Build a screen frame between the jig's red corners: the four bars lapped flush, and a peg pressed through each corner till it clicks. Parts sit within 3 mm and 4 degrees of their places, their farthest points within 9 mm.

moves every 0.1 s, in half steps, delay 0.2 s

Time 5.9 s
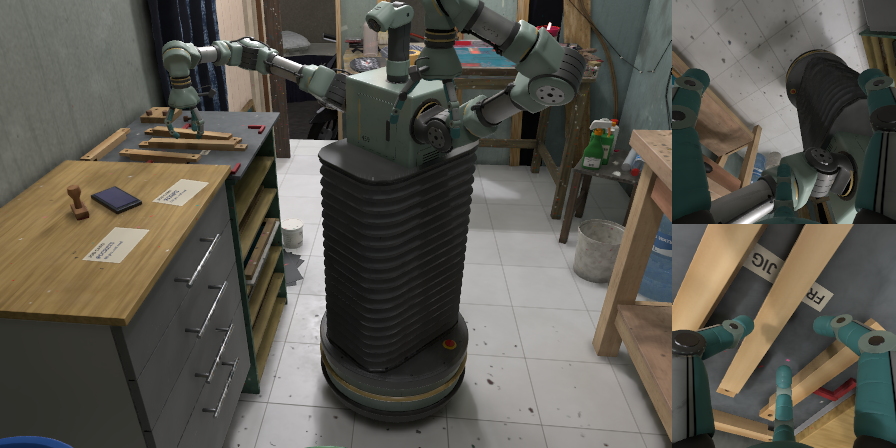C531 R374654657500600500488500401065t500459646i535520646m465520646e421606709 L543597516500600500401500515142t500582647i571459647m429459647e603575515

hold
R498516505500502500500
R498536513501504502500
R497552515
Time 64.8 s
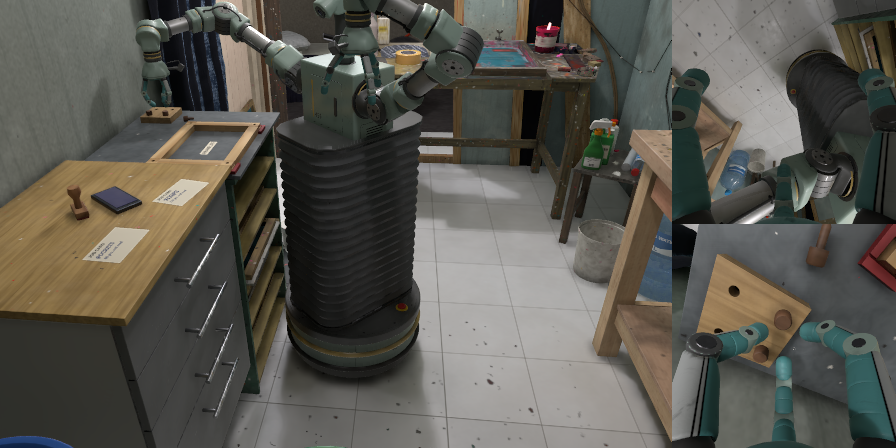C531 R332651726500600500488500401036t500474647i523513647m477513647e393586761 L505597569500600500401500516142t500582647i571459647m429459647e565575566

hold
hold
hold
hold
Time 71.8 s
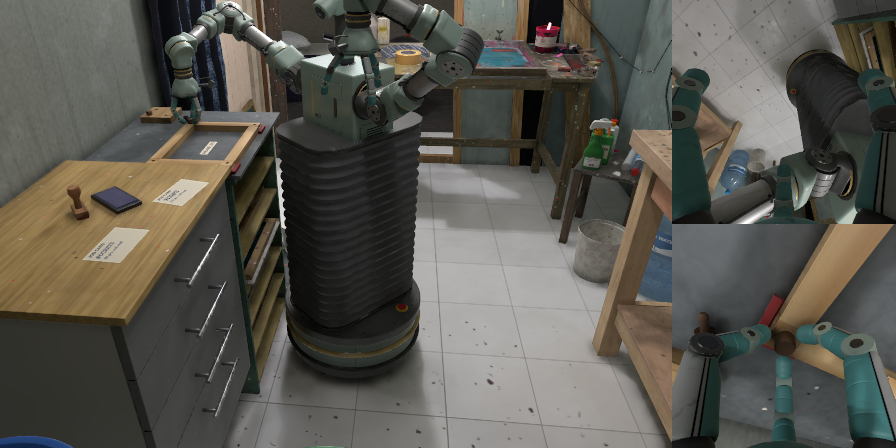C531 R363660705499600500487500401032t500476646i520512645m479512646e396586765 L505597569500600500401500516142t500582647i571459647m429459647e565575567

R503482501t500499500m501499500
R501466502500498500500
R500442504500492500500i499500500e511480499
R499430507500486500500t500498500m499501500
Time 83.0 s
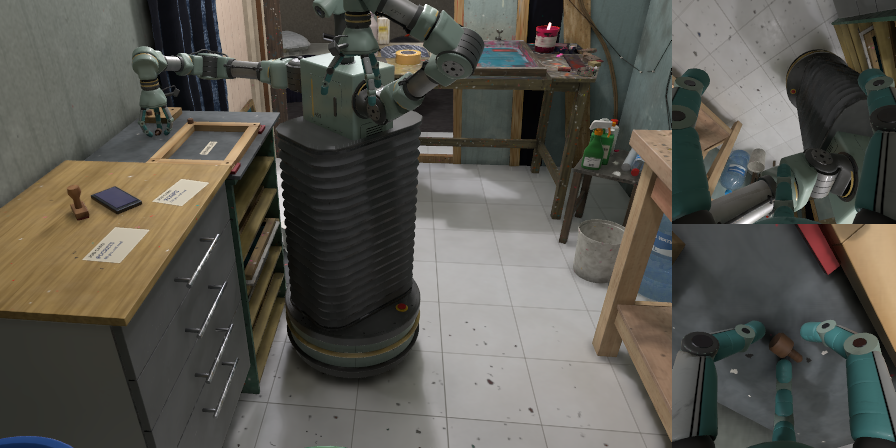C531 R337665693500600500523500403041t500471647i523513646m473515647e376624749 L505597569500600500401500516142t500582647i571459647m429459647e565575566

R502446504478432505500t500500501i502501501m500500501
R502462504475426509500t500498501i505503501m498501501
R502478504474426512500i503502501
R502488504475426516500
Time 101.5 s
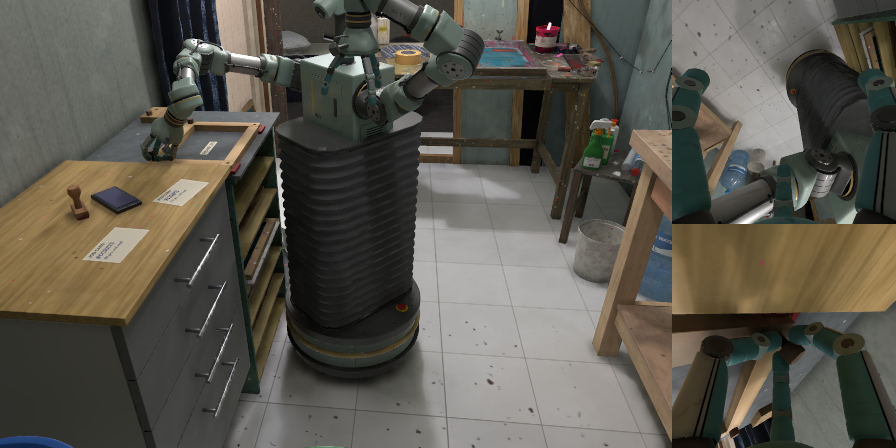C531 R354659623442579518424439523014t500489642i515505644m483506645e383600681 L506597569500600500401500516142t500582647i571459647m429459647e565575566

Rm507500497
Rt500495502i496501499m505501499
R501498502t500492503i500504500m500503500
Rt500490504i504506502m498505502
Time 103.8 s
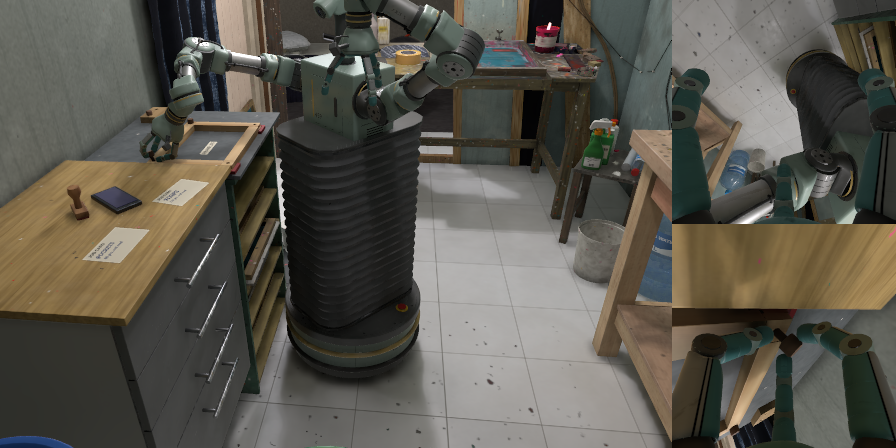C531 R354658622441579518425439524028t500480645i520511646m480512646e383599681 L506597569500600500401500516142t500582647i571459647m429459647e565575566

hold
hold
hold
hold
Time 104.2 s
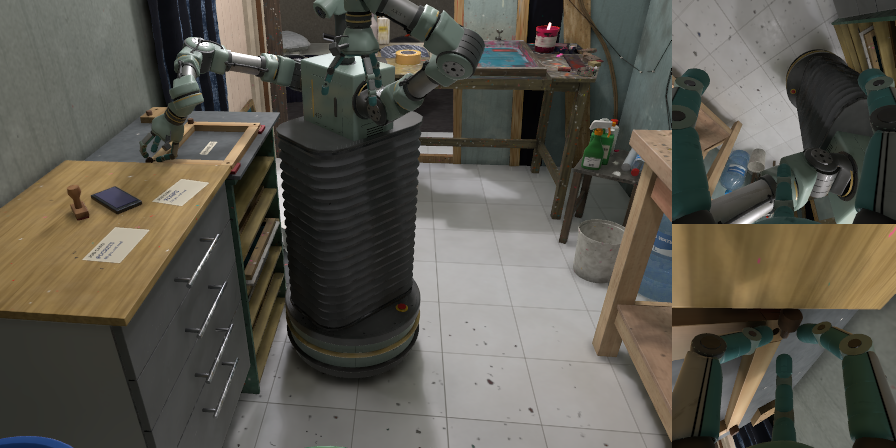C531 R354658622441579518425439524028t500479645i520511646m480512646e383599681 L506597569500600500401500516142t500582647i571459647m429459647e565575566

hold
hold
hold
hold
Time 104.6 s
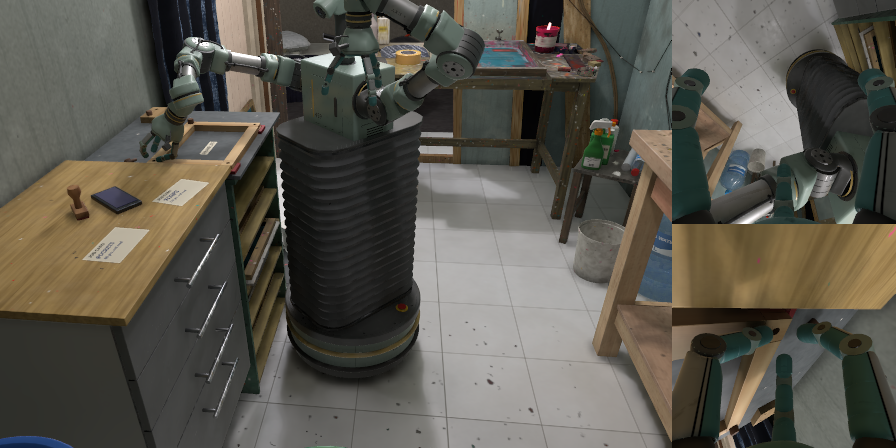C531 R354658622441579518425438524029t500479645i520511646m480512646e383599681 L506597569500600500401500516142t500582647i571459647m429459647e565575566

hold
hold
hold
hold
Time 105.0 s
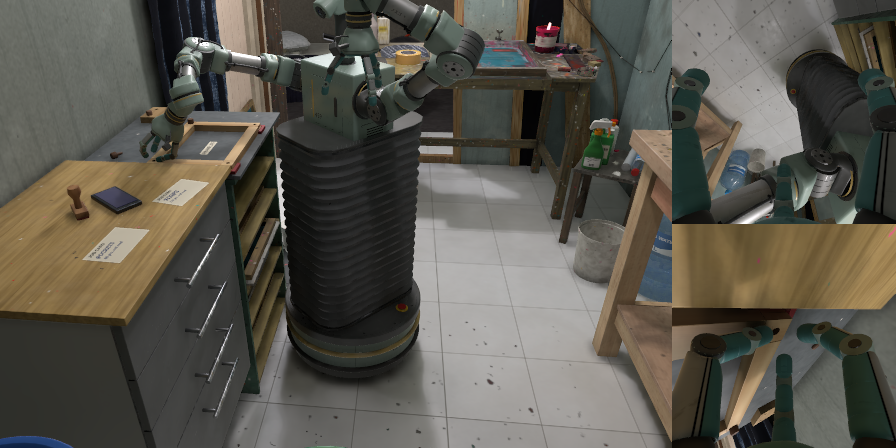C531 R354658622441579518425438524029t500479645i520511646m480512646e383599681 L506597569500600500401500516142t500582647i571459647m429459647e565575566

Rt500478505
hold
hold
hold
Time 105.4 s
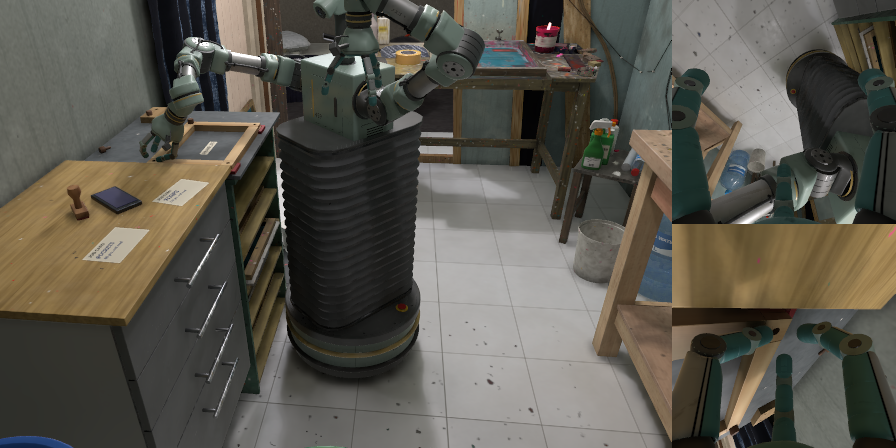C531 R354658622441579518425438524029t500479645i520511646m480512646e383599681 L506597569500600500401500516142t500582647i571459647m429459647e565575566

hold
hold
hold
hold
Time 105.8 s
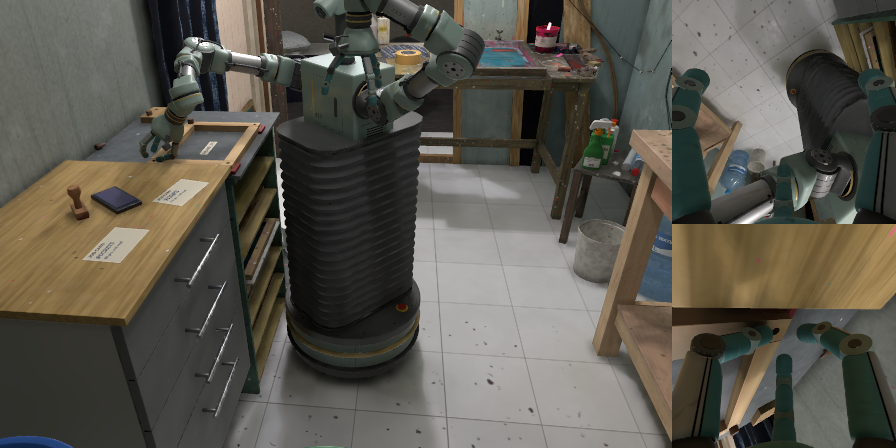C531 R354658622441579518425438524029t500479645i520511646m480512646e383599681 L506597569500600500401500516142t500582647i571459647m429459647e565575566

hold
hold
hold
hold
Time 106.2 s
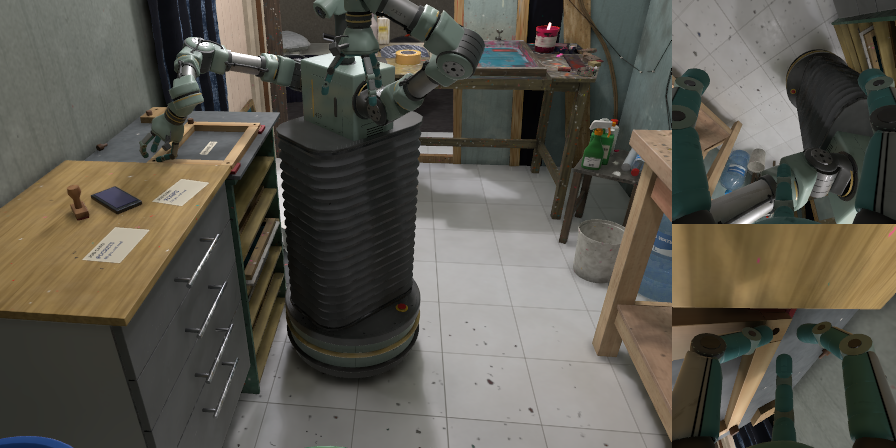C531 R354658622441579518425438524029t500479645i520511646m480512646e383599681 L506597569500600500401500516142t500582647i571459647m429459647e565575566

hold
hold
hold
hold
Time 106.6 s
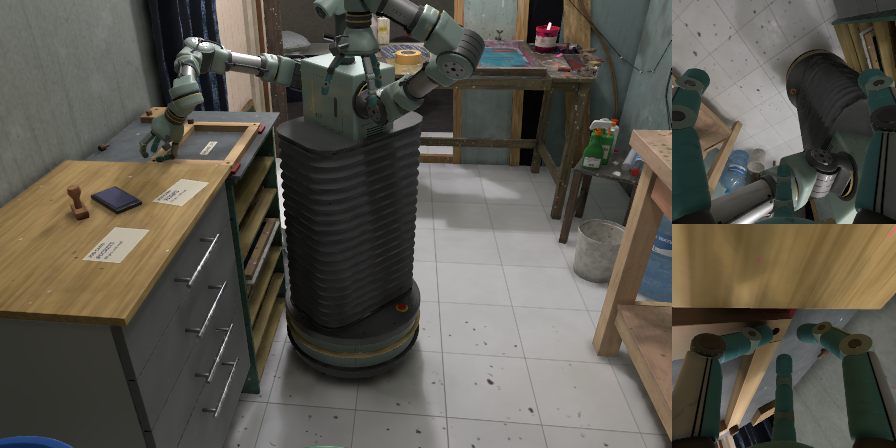C531 R354658622441579518425438524029t500479645i520511646m480512646e383599681 L506597569500600500401500516142t500582647i571459647m429459647e565575566

Rt500478506
hold
hold
hold
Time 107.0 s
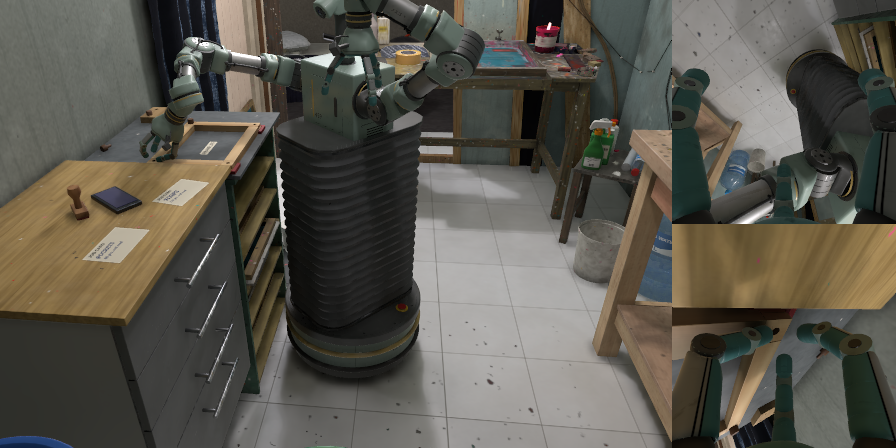C531 R354657622441579518425438524029t500479646i520511646m480512646e383599681 L506597569500600500401500516142t500582647i571459647m429459647e565575566

Rt500478505
hold
hold
hold
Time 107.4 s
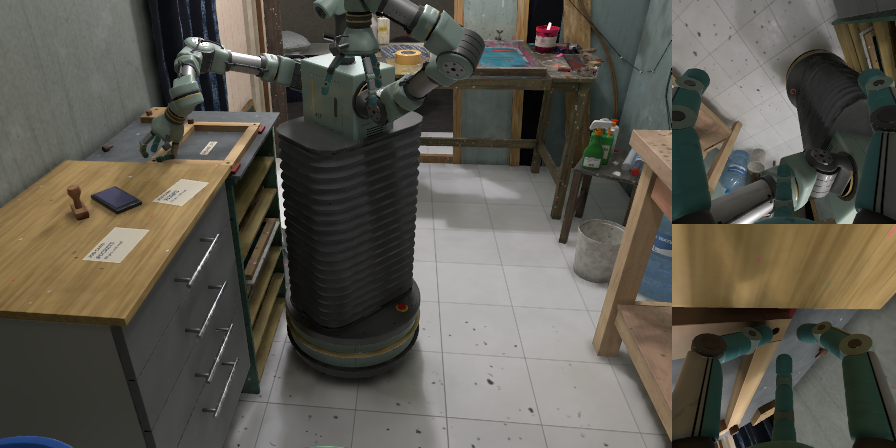C531 R354657622441579518425438524029t500479646i520511646m480512646e383599681 L506597569500600500401500516142t500582647i571459647m429459647e565575566

hold
hold
hold
hold
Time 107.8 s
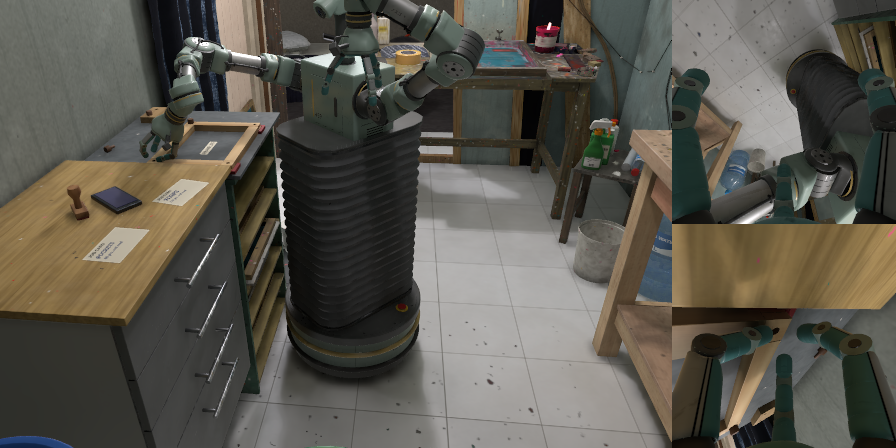C531 R354657622441579518425438524029t500479646i520511646m480512646e383599681 L506597569500600500401500516142t500582647i571459647m429459647e565575566

hold
hold
hold
hold
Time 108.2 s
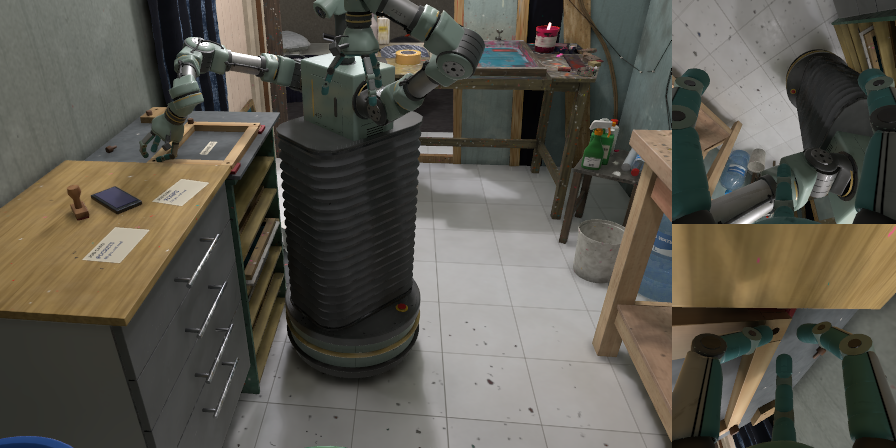C531 R354657622441579518425438524029t500479646i520511646m480512646e383599681 L506597569500600500401500516142t500582647i571459647m429459647e565575566

hold
hold
Rt500479504
hold
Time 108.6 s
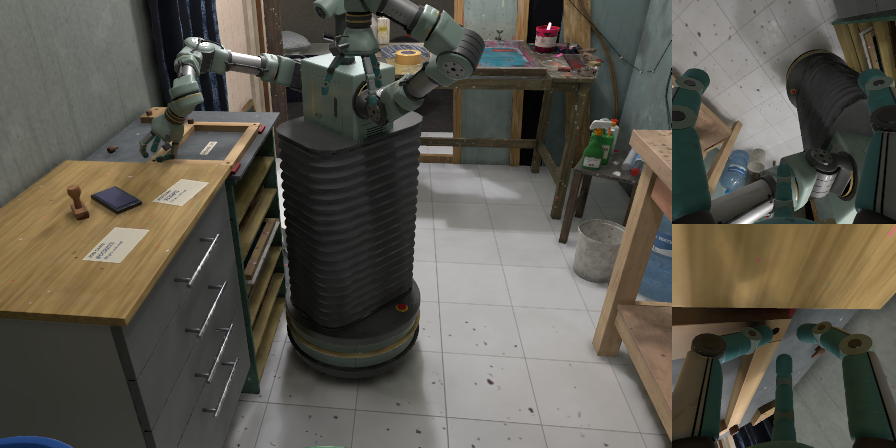C531 R354657622441579518425438524029t500479646i520511646m480512646e383599681 L506597569500600500401500516142t500582647i571459647m429459647e565575566

hold
hold
hold
Rt500479506
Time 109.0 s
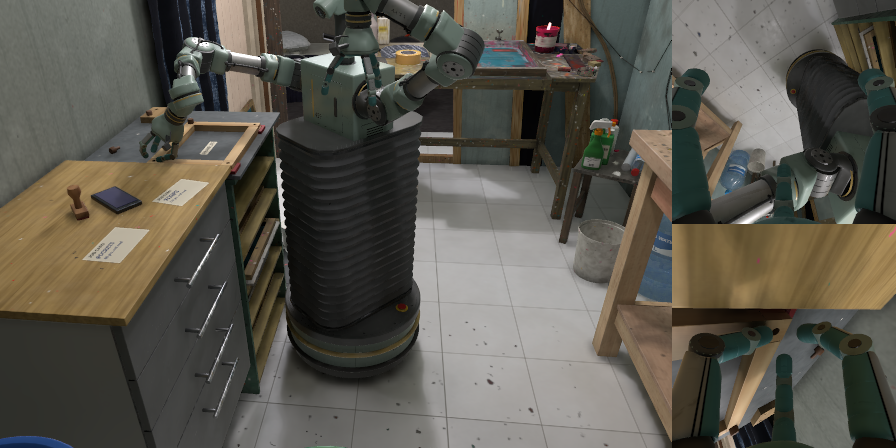C531 R354658622441579518425438524029t500479645i520511646m480512646e383599681 L506597569500600500401500516142t500582647i571459647m429459647e565575566

hold
hold
hold
hold
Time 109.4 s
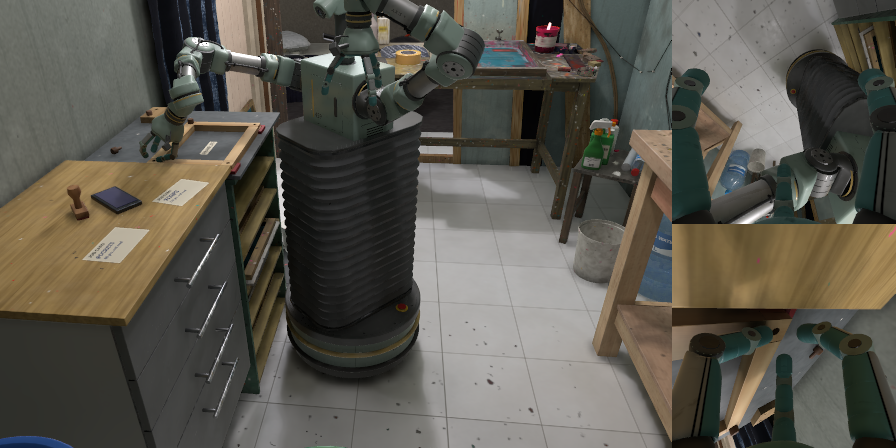C531 R354658622441579518425438524029t500479645i520511646m480512646e383599681 L506597569500600500401500516142t500582647i571459647m429459647e565575566

hold
hold
hold
hold
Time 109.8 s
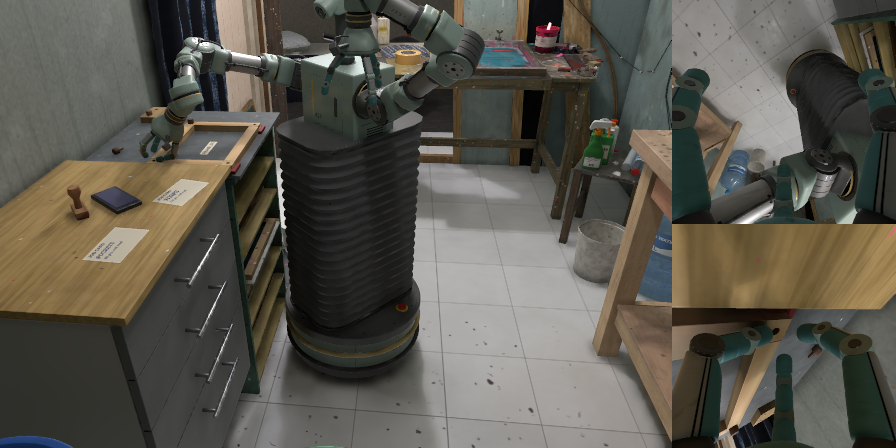C531 R354658622441579518425438524029t500479645i520511646m480512646e383599681 L506597569500600500401500516142t500582647i571459647m429459647e565575566

hold
hold
Rt500479506
hold
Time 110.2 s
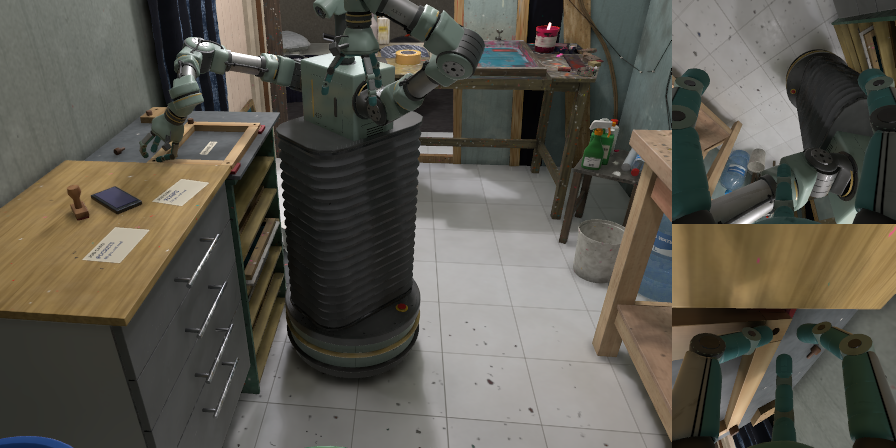C531 R354658622441579518425438524029t500479645i520511646m480512646e383599681 L506597569500600500401500516142t500582647i571459647m429459647e565575566

hold
hold
hold
hold
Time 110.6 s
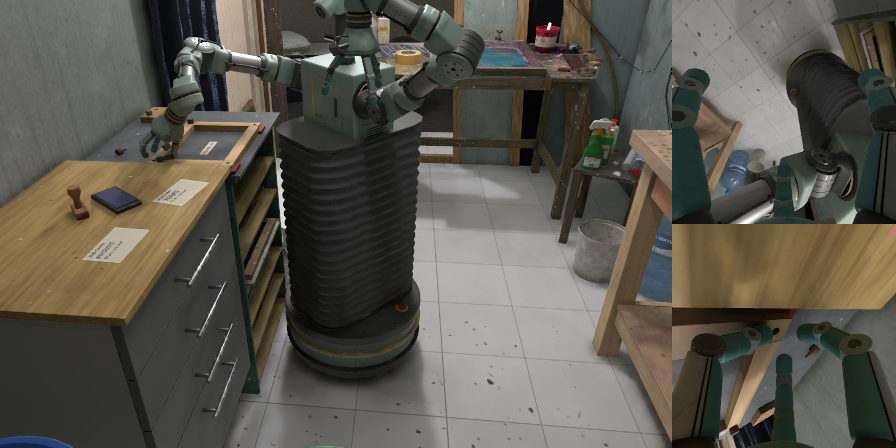C531 R354657622441579518425438524029t500479646i520511646m480512646e383599681 L506597569500600500401500516142t500582647i571459647m429459647e565575566

hold
hold
hold
hold
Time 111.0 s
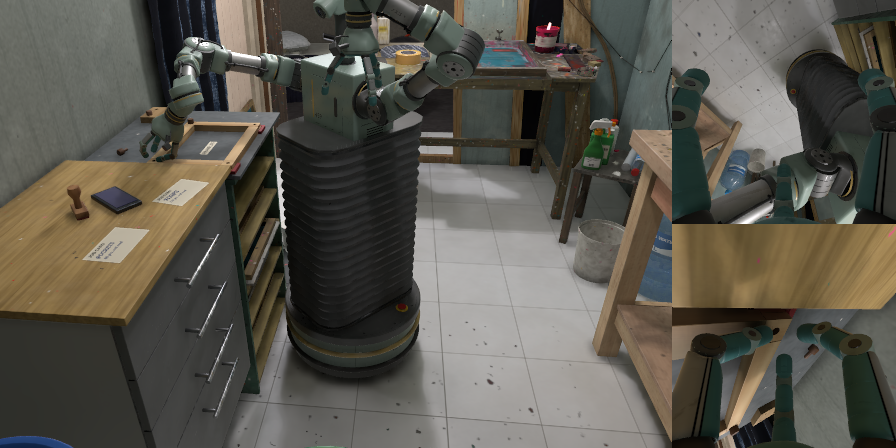C531 R354657622441579518425438524029t500479646i520511646m480512646e383599681 L506597569500600500401500516142t500582647i571459647m429459647e565575566

hold
hold
hold
hold
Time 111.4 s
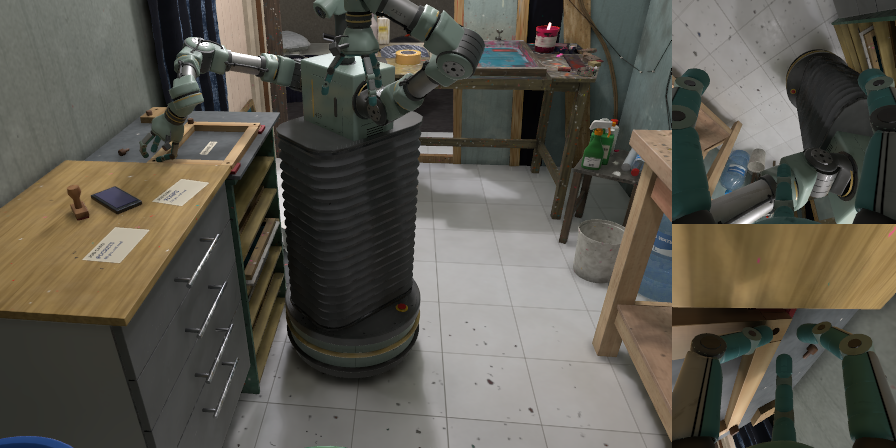C531 R354657622441579518425438524029t500479646i520511646m480512646e383599681 L506597569500600500401500516142t500582647i571459647m429459647e565575566

hold
hold
hold
hold
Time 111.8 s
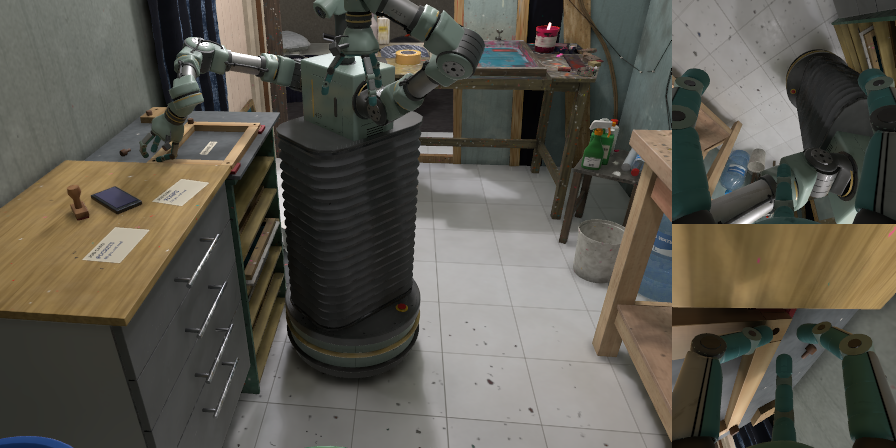C531 R354657622441579518425438524029t500479646i520511646m480512646e383599681 L506597569500600500401500516142t500582647i571459647m429459647e565575566

hold
hold
Rt500479505
hold
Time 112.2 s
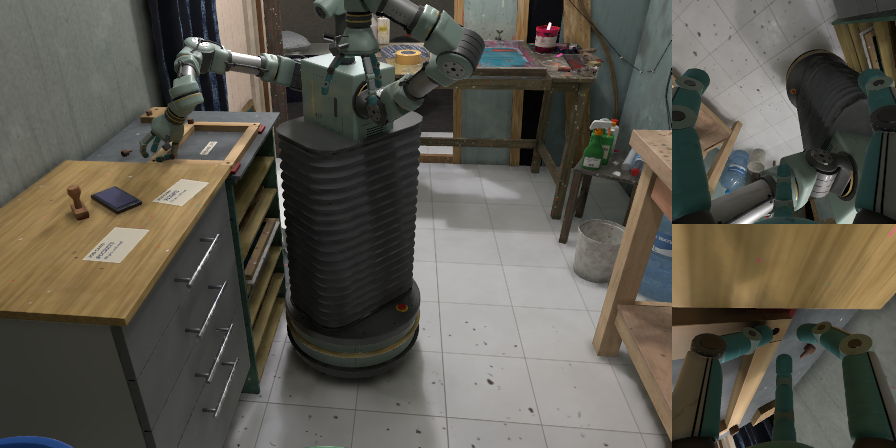C531 R354657622441579518425438524029t500479646i520511646m480512646e383599681 L506597569500600500401500516142t500582647i571459647m429459647e565575566

hold
hold
hold
hold
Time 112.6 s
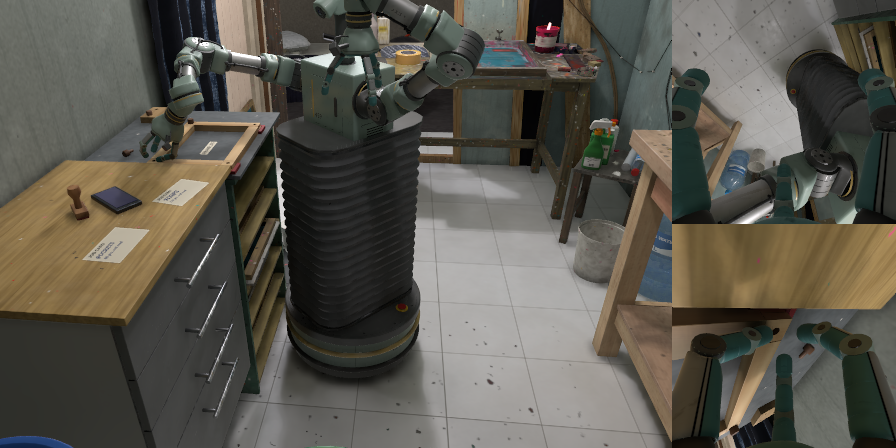C531 R354658622441579518425438524029t500479645i520511646m480512646e383599681 L506597569500600500401500516142t500582647i571459647m429459647e565575566

hold
hold
hold
hold
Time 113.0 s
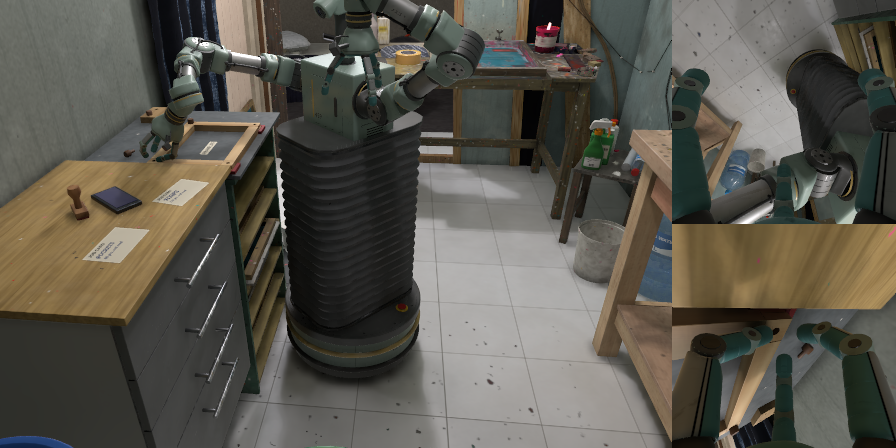C531 R354658622441579518425438524029t500479645i520511646m480512646e383599681 L506597569500600500401500516142t500582647i571459647m429459647e565575566

hold
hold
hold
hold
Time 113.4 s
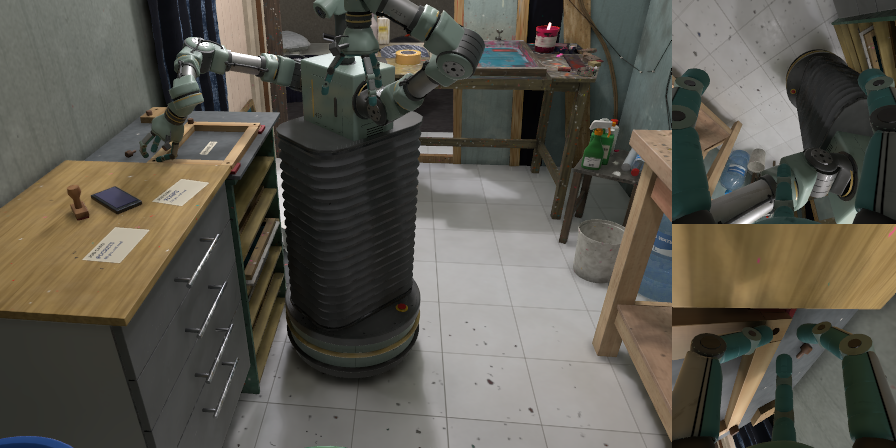C531 R354658622441579518425438524029t500479645i520511646m480512646e383599681 L506597569500600500401500516142t500582647i571459647m429459647e565575566

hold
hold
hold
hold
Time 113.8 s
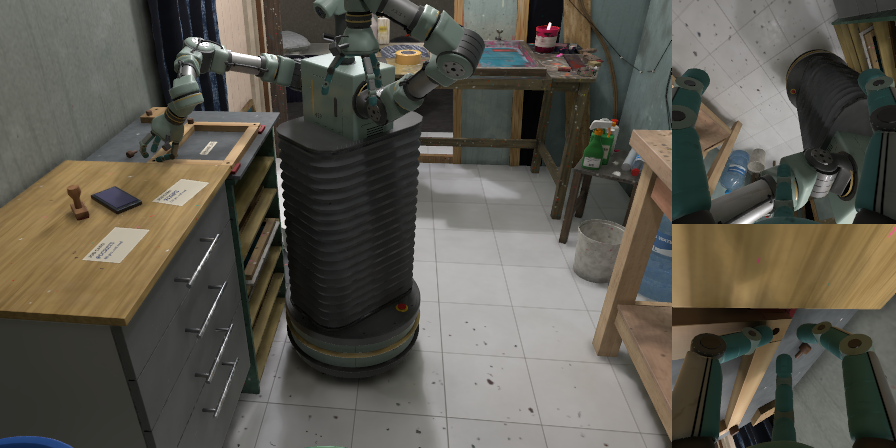C531 R354658622441579518425438524029t500479645i520511646m480512646e383599681 L506597569500600500401500516142t500582647i571459647m429459647e565575566

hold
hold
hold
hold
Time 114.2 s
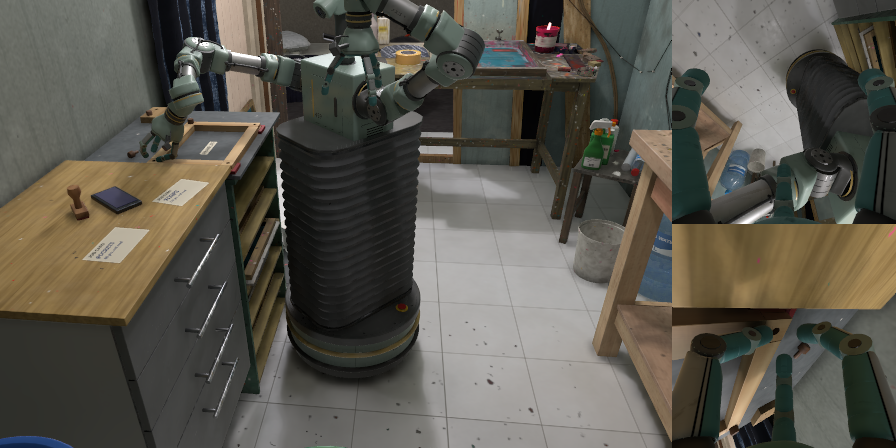C531 R354658622441579518425438524029t500479645i520511646m480512646e383599681 L506597569500600500401500516142t500582647i571459647m429459647e565575566

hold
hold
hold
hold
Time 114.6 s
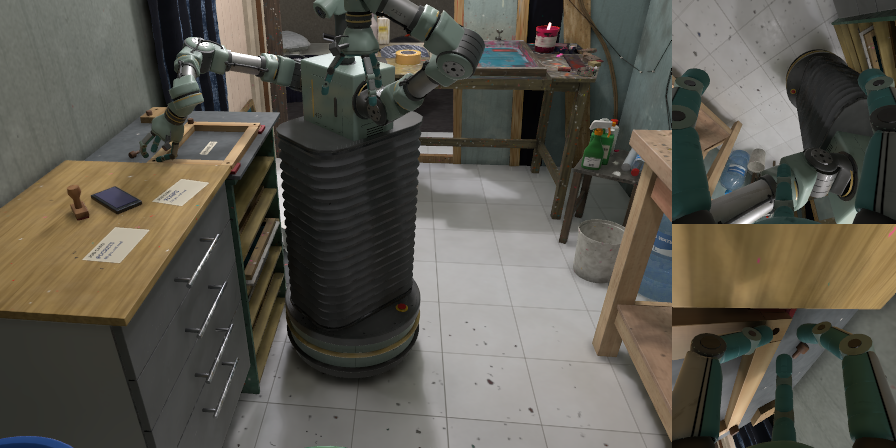C531 R354658622441579518425438524029t500479645i520511646m480512646e383599681 L506597569500600500401500516142t500582647i571459647m429459647e565575566

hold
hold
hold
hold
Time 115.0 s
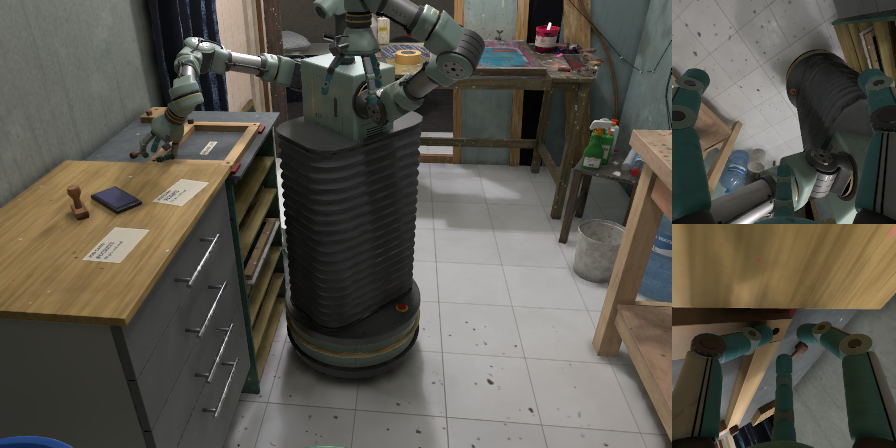C531 R354658622441579518425438524029t500479645i520511646m480512646e383599681 L506597569500600500401500516142t500582647i571459647m429459647e565575566

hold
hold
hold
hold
